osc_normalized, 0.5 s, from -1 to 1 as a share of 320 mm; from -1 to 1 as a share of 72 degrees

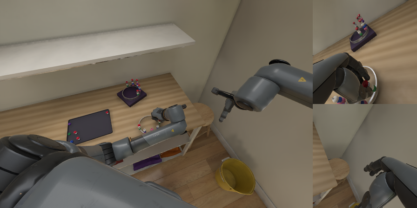R 520 -144 1073, 0 0 -100, 96 -28 0, 96, tips 17 -13 122, 29 106 123, 6 107 125, -18 107 121. L 498 152 850, 0 0 -100, -34 -94 0, 14, tips 17 -32 123, 25 -63 124, 6 -62 124, -13 -40 67. Camera 121 27 1501, 58 23 -78, 36 -93 0

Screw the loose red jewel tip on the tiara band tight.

[0.000, 0.000, 0.000, 0.000, 0.000, 0.000, -1.00, 0.000, 0.000, 0.000, 0.000, 0.000, 0.000, 0.000, 0.000, 0.000, 0.000, 0.000, 0.000, 0.002, 0.000, -0.002, 0.000, 0.000, -0.014, 0.83, 0.000, 0.002, 0.001, -0.001, 0.002, 0.001, 0.000, 0.027, 0.000, 0.000, 0.000, 0.000]
